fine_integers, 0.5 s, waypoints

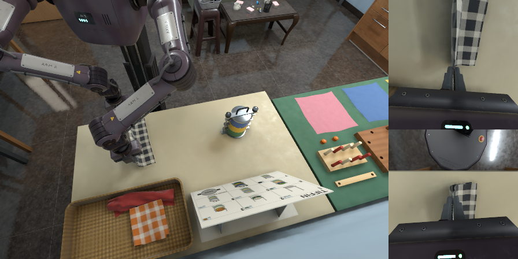R 257 18 78, -3 6 -100, -43 90 7, 2. L 479 123 78, -3 7 -100, -43 90 8, 2. Base. Camera 746 410 844, -50 -5 -86, -11 99 1
25739,1849,7797,6900,-30474,-1039,241,47864,12349,7784,6860,-30457,-1162,240,0,0,0

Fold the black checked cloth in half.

27359,-1476,4640,6908,-30404,-1577,0,49434,8880,4619,6851,-30381,-1623,0,-4,-4,2
